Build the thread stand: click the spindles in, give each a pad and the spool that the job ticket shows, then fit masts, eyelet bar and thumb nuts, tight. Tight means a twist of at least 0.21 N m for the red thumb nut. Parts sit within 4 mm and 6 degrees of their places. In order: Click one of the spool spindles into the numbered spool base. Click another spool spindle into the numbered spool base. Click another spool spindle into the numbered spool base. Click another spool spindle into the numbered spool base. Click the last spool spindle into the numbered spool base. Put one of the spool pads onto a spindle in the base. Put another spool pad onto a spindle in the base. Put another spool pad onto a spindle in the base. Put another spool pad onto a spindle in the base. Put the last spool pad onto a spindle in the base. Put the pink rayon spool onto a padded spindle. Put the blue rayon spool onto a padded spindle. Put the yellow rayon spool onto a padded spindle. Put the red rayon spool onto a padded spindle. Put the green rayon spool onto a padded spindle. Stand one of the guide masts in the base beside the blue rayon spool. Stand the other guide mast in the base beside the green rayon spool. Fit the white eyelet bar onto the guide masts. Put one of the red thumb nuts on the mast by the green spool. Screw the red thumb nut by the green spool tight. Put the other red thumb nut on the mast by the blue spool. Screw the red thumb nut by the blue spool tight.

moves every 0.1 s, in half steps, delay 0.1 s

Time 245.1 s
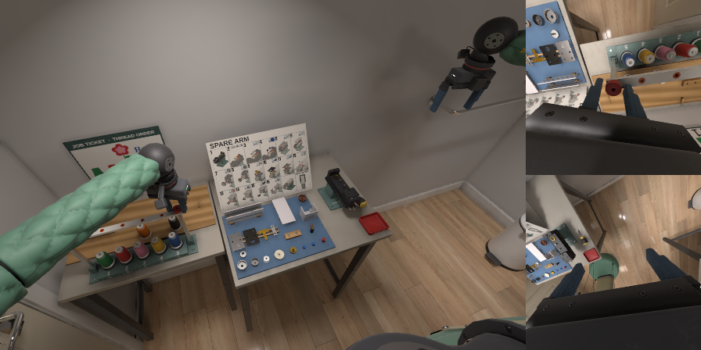C547 R655614426500600500599500513110e752575346 L434666363500600500400500508037e398586243

L501496498500408500500
L501496498500382500500
L503496499500380500500
L503496497500384500500e501508513
L503496497500384500500
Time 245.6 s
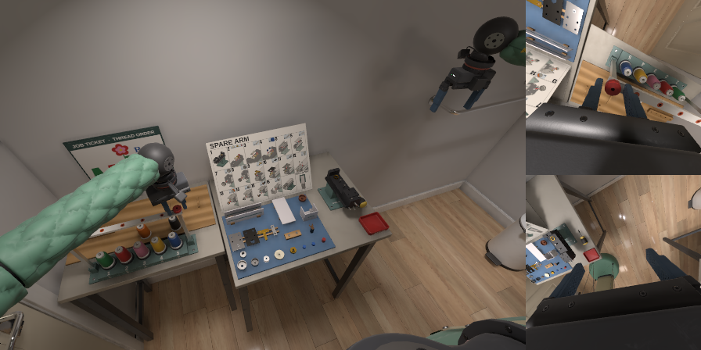C547 R655614426500600500599500513110e752575346 L434666363500600500420500439037e398586243

L501496498500382500500
L503498499499380502500
L503496499499382502500
L503496499500382500500
L501496496500382500500
